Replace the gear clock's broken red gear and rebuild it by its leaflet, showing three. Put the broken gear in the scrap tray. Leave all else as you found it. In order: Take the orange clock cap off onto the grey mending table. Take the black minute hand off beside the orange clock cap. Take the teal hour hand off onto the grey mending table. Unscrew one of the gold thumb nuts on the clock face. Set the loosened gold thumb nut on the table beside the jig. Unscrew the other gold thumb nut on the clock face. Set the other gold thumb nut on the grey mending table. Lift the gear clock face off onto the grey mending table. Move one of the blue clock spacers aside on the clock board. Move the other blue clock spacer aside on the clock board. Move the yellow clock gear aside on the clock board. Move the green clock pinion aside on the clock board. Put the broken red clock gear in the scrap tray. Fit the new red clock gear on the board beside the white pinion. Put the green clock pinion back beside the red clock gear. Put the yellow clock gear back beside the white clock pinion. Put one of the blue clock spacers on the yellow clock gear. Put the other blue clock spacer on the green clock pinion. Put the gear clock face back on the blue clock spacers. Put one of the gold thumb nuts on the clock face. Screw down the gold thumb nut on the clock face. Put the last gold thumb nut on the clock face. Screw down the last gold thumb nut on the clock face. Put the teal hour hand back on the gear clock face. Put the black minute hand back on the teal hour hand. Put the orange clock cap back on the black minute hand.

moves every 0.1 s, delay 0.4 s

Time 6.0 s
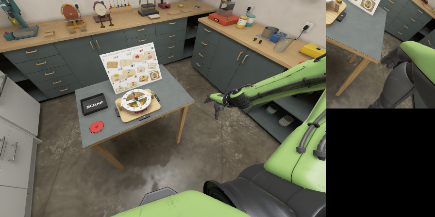C553 R568642358500600500473500596096t515488623i521606624m504606625r487607622e601533304

hold
B501500504
B504500513
B508500526
R498500502 B511500540
B515501553
B518501563
R498500501 B521501570
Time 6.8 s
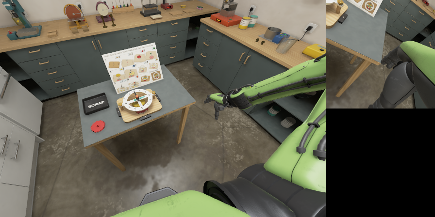C552 R568642359500600500473500596096t515488623i521606624m504606625r487607622e602533303

B522502575
B523502580
B523502580
B523502578
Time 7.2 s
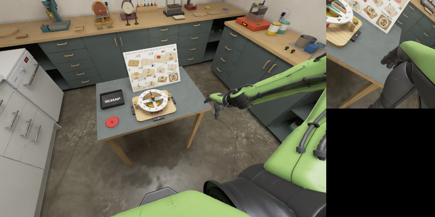C553 R567642358500600500473500596096t515488623i521606624m504606625r487607622e603533300

R499499499 B522502574
B520501568
B517501559
B514501550
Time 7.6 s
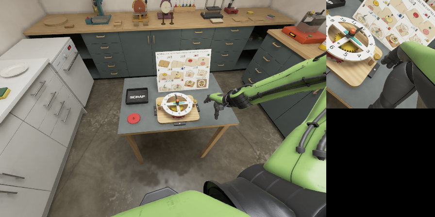C553 R567642358500600500473500596096t515488623i521606624m504606625r487607622e603533300

B511501538
R501500499 B508501525
hold
R502500498
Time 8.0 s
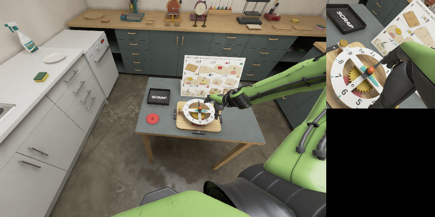C553 R567642358500600500473500596096t515488623i521606624m504606625r487607622e603533301

hold
R501499498
hold
hold
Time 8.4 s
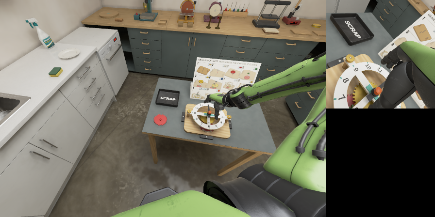C553 R568642358500600499473501596096t515488623i521606624m504606625r487607622e601533304

hold
hold
hold
hold
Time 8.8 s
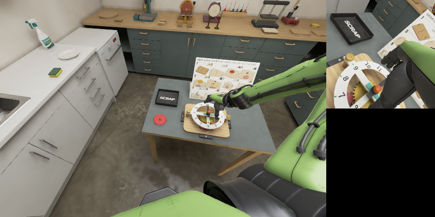C553 R568642358500600500473500596096t515488623i521606624m504606625r487607622e601533304

R501499501501500500500
R503497503502501499500
R506495504504501499500
R509493505506502499500
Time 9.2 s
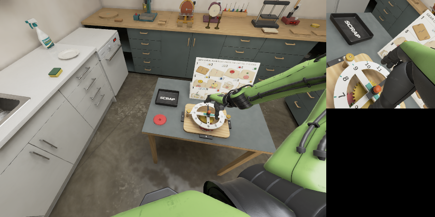C553 R568642358500600500473500596096t515488623i521606624m504606625r487607622e601533304

R512491506508503498500
R515489508510504497500
R517488508511504497500
R518488508511505496500
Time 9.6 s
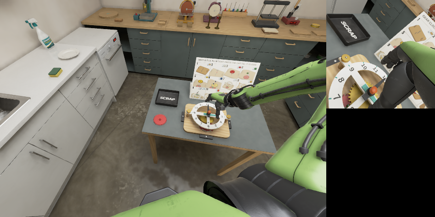C553 R570641360501600504474496596096t515488623i521606624m504606625r487607622e603534302

R520488507511507495500
R520488506512508495500
R520488504511509495500
R519490501510509494500
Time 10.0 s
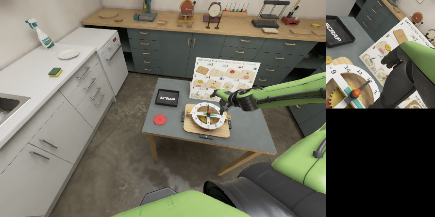C553 R576636364505598518479484596096t515488623i521606624m504606625r487607622e610538294

R517492500509510494500
R514495498508511495500
R510495498506512496500
R505495499505512497500
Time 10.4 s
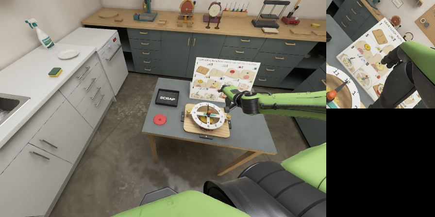C553 R585631366515594532488470595096t515488623i521606624m504606625r487607622e617548283

R499494500504513499500
R493495500503513501500
R488495500501512503500
R483496501499510504500
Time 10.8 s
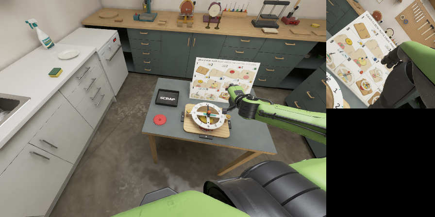C553 R591629366527589538501461592096t515488623i521606624m504606625r487607622e620566272

R481496501498510505500
R482496501497514509500
R487496500497519512500
R489497500496521514500
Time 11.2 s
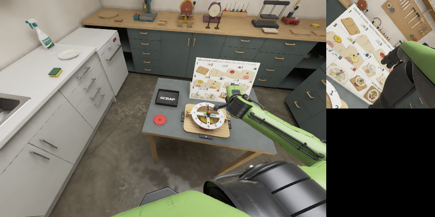C553 R587627366531589535518459589096t515488623i521606624m504606625r487607622e614589267

R488498499496520515500
R485498498496518514500
R483497497495515513500
R482496497495513511500
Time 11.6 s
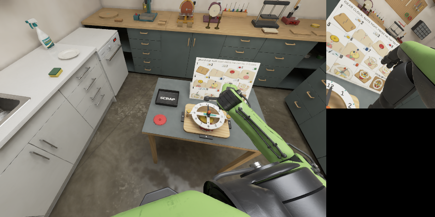C553 R581626365524594525543467584096t515488623i521606624m504606625r487607622e601607272

R482496497496510510500
R484496497496508508500
R487497498497506506500
R491498498497504504500
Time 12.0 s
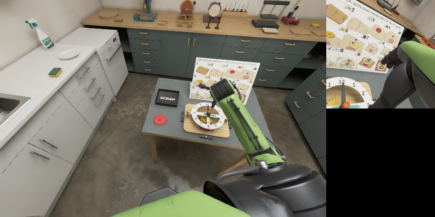C553 R573625364510599514567483572096t515488623i521606624m504606625r487607622e588614281

R495499499
R497499500
R499500500500500500500
hold
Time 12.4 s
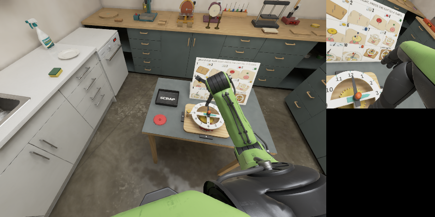C553 R567624363500600509576494565096t515488623i521606624m504606625r487607622e579617287

hold
Rm500499500
Ri498500500m500485500r500492501
Ri496500500m500453485r500462496
Ri495500500m501445465r502437471
Rm502458453r502446450
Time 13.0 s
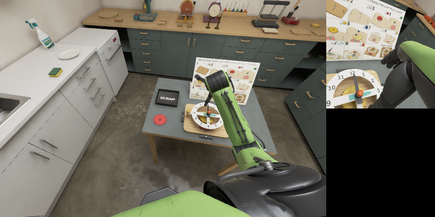C553 R566624363499600507576496565096t515488623i521606624m504606625r487607622e578617288

Ri498500500m502482464r503472454
Rr501495472
Rm501498494r500500491
Rr500501495
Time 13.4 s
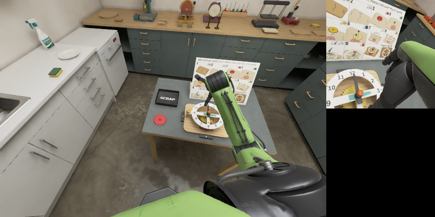C553 R566624363499600507576496565077t515488623i517605624m505554601r488553607e578617288

R500502500
R500508500e500509500
R499516500e500518501
R499524500e500524500
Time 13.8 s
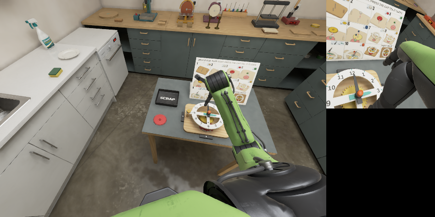C553 R566624363499600507576496565072t515488623i516605624m506544575r490540568e578617288

R499527501e500524498
R500527500e500524497
R500524500e500523499
R500521500e500522500
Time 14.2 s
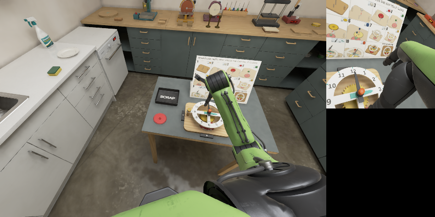C553 R566624363499600507576496565072t515488623i516606624m507543574r490540566e578616288

R499517500e500521503
R499509500e500514503
hold
hold
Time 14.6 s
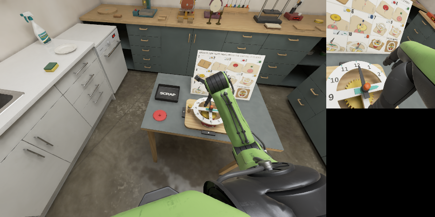C553 R566625363499600507576496565072t515488623i516606624m507543574r490540566e578616287

hold
hold
R502504501t500502500i500499500
R503507501499501500500t500510501i500491501
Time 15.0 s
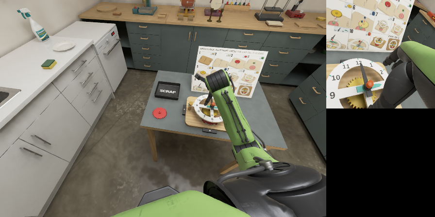C553 R566623363499600508576496565072t515488623i516606624m507543574r490540566e578617288

R504509501498501500500t500513501i500488501
R504510501498501500500t500513499i499484496
R505511502499501500500t500512493i500486489
R505511502499501500500t500513485i500486483
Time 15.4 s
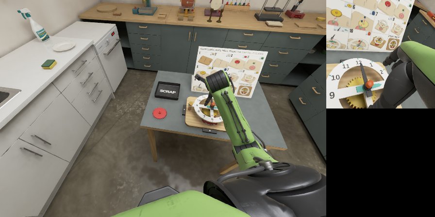C553 R566624363499600507576496565070t515489623i516604624m507543574r490540566e578617288

R505510502498501500500t500511485i501489487
R505511501498501500500t501512489i501490493
R504511501499501500500t500504497i500499500
R505511501499501500500t501515495i502490496m500500498r500500498
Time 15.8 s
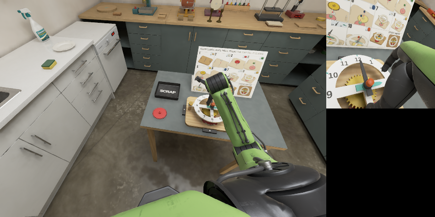C553 R568629364500600505577497563042t515507620i515583618m507543574r490540566e578617287

R505510502498501500500t500503499i500497499m499500500r500499500
R505510502t501512496i502487495m500500498r500500498
R504510502499501500500t500496501i499503502m500500501r500500501
R504509501499501500500t500502499i500498500m500501500r500501500
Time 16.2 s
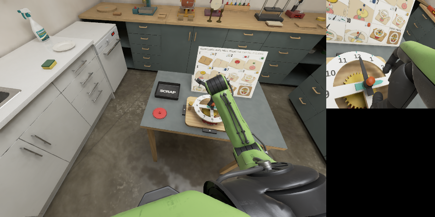C553 R570633364500600503578499562025t516519608i516574608m507543574r490540566e578618286

Rt500494502i499507503m500500502r500500501
Rt500497501m500500501r500500501
hold
hold
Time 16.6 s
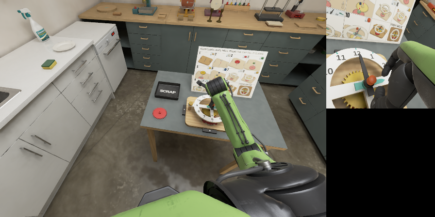C553 R572637365500600500579500561014t516526605i517567606m506543573r490540565e578618286

R501504504500498500500
R501509508500497500500
R501512509500496500500
R501513507500496500500t501504500i500495500
R501513503500497500500t501505500
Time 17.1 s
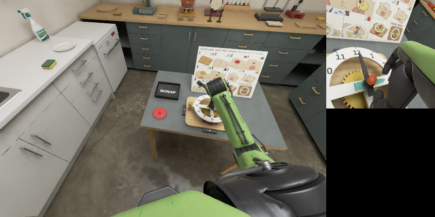C553 R572638365500600500579500561020t516523607i517572608m506543574r490540566e578618285

R500510500500498500500i501495500
R499506499i501495500
Ri501495500
R500500500t500501500i500495500
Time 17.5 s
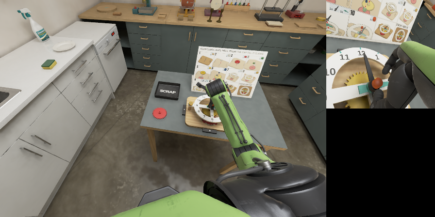C553 R573643368500600500576500565019t516523607i517571608m506543574r490540566e578619285

Rt500503500i500500499
Rt500504499
Rt500504499
Rt500504500
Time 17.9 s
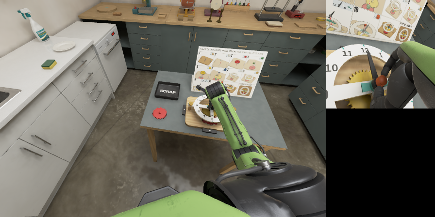C553 R573645368500600500575500566012t517528607i518564608m506543574r490540566e577619284

hold
Rt500502500
Rt500502500
Rt501503497i501495498m500500499r500500499
Rt501508495i501490495m500500497r500500497
